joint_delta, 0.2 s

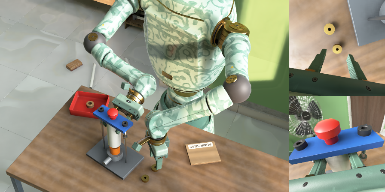R joints 82 -1 -97 90 35 -106 -51, 582 93 189, 95 7 -30, 7 -100 -1, 48. L joints 109 39 -127 94 -102 70 2, 515 247 62, 0 0 -100, -49 -87 0, 53. Torso joints 303. Base. Camera 1299 878 1394, -53 -47 -70, -67 74 1

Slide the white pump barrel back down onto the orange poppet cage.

R497502498502496499502492 L500500500501500500500500 B500500500
